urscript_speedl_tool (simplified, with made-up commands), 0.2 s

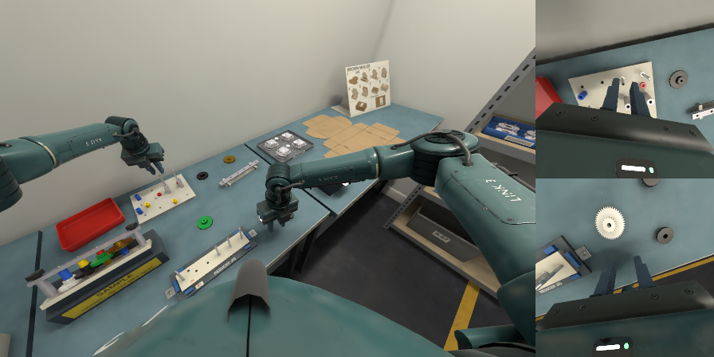R 28 506 305, 0 100 0, 89 0 45, 33. L -421 453 507, -6 97 23, 96 -1 26, 20. Base. Camera 544, 0 70 72, 100 0 0

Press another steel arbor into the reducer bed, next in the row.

right: speedl(in_tool([0.000, 0.000, 0.000, 0.00, 0.00, 0.00]), a=5)
right: rq_move(179)
left: speedl(in_tool([0.000, 0.000, 0.000, 0.00, 0.00, 0.00]), a=5)
left: rq_move(210)
set_base([0.000, 0.000, 0.00])
